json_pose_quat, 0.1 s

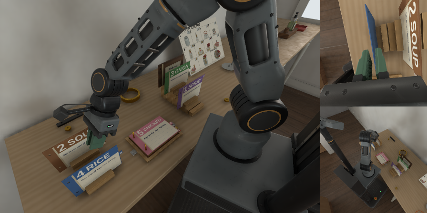R 439 252 1042, 13 47 -87, 94 -33 -3, 11. Base. Camera 134 418 1445, 35 -65 -67, -89 -46 -1
{"arm": {"position": [0.439, 0.252, 1.042], "rotation": [0.160, -0.792, -0.556, -0.197], "gripper": 0.011}, "base": [0.000, 0.000, 0.000]}

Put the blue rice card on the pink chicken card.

{"arm": {"position": [0.446, 0.277, 1.029], "rotation": [0.151, -0.790, -0.557, -0.208], "gripper": 0.022}}
